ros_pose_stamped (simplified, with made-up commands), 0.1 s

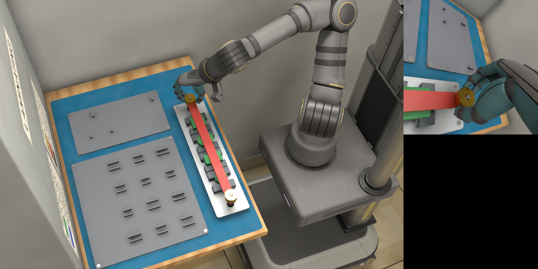R 366 -152 880, -1 0 -100, 77 -64 -1, 28, tips 11 19 104, 20 59 105, 5 59 104. Base. Camera 614 655 1980, -18 -52 -83, -94 33 0
pose: {position: {x: 0.3657, y: -0.1524, z: 0.8798}, orientation: {x: -0.906, y: -0.423, z: 0.005, w: 0.003}}
gripper: {position: 0.0275}
thumb: {thumb_x: 0.0113, thumb_y: 0.0186, thumb_z: 0.1041}
index: {index_x: 0.0199, index_y: 0.0588, index_z: 0.1047}
middle: {middle_x: 0.0047, middle_y: 0.0587, middle_z: 0.1036}
base: {forward: 0.0000, left: 0.0000, turn_left: 0.000}

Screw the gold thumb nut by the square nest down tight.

pose: {position: {x: 0.3657, y: -0.1538, z: 0.8807}, orientation: {x: -0.728, y: -0.686, z: 0.002, w: -0.002}}
gripper: {position: 0.0268}
thumb: {thumb_x: 0.0108, thumb_y: 0.0186, thumb_z: 0.1041}
index: {index_x: 0.0198, index_y: 0.0578, index_z: 0.1045}
middle: {middle_x: 0.0047, middle_y: 0.0582, middle_z: 0.1035}
base: {forward: 0.0000, left: -0.0001, turn_left: 0.000}
